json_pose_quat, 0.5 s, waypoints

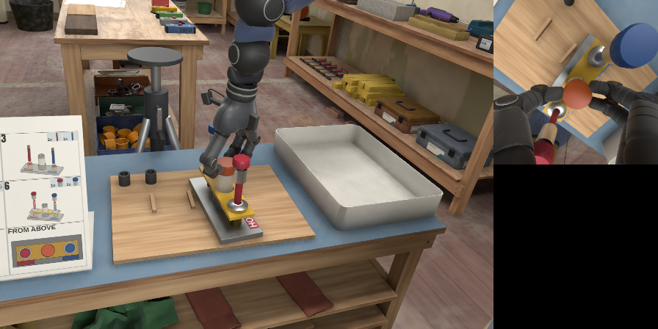R 744 -18 122, 14 3 -99, 30 -95 1, 38, tips 0 -30 158, 15 29 159, -15 31 160. Camera 131 467 582, 65 -58 -50, -62 -78 9
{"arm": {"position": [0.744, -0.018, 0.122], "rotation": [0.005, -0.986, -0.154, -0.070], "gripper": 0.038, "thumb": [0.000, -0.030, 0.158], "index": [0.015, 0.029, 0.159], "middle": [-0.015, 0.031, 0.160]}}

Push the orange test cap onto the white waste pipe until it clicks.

{"arm": {"position": [0.744, -0.019, 0.125], "rotation": [0.005, -0.986, -0.153, -0.071], "gripper": 0.023, "thumb": [0.000, -0.016, 0.151], "index": [0.015, 0.018, 0.155], "middle": [-0.015, 0.018, 0.155]}}
